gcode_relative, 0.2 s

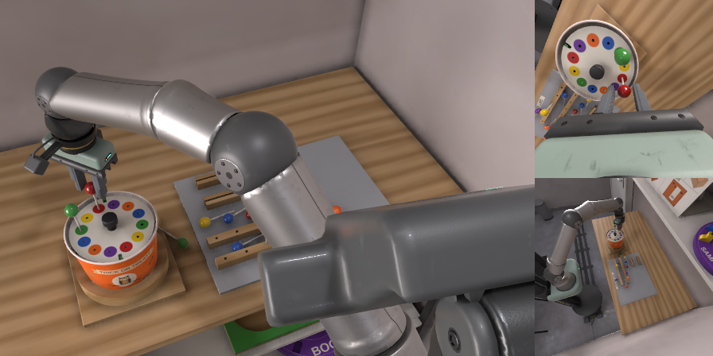R 591 309 207, 5 1 -100, 71 71 4, 32. Camera -118 286 944, 61 -28 -74, -39 -92 3

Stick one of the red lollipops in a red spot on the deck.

G91 G1 X0.0 Y0.1 Z0.0 A-0.2 B-0.1 C0.0 S33.4
